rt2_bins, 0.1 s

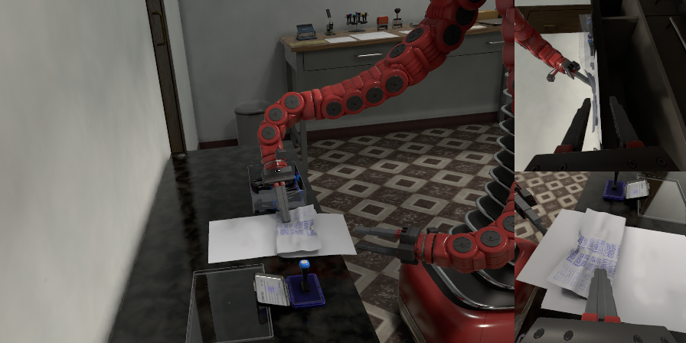R 627 12 498, -7 64 -76, 100 10 -1, 0. L 453 117 474, 82 -57 -6, -7 0 -100, 36. Camera 726 1094 1075, -3 -93 -37, -99 7 -9

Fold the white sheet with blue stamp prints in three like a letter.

0 126 130 131 128 128 128 255 128 128 128 128 128 128 142
